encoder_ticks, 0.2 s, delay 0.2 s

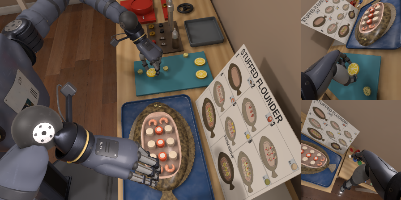R joints 105 65 -69 123 -97 96 -125, 458 -259 311, 0 0 -100, 100 0 0, 96, tips 15 -12 123, 21 106 124, 4 106 125, -13 107 122, -28 104 102. L joints 97 75 -110 115 87 -40 -2, 484 276 62, 0 0 -100, -74 67 0, 24, tips 15 -20 124, 15 -75 125, 6 -44 66, -9 -40 59, -21 -39 54. Torso joints 640. Base. Camera 564 -485 824, -9 62 -78, 99 0 -11
3247,2792,1261,3444,945,3136,631,96,15,-12,123,21,106,124,4,106,125,-13,107,122,-28,104,102,3156,2899,794,3361,3038,1588,2028,24,15,-20,124,15,-75,125,6,-44,66,-9,-40,59,-21,-39,54,640,0,0,2048

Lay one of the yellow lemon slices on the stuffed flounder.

3243,2794,1260,3448,943,3132,632,96,15,-12,123,21,106,124,4,106,125,-13,107,122,-28,104,102,3185,2754,798,3404,2911,1560,2288,9,16,-31,122,16,-64,124,6,-45,63,-10,-41,57,-21,-41,51,642,0,0,2048
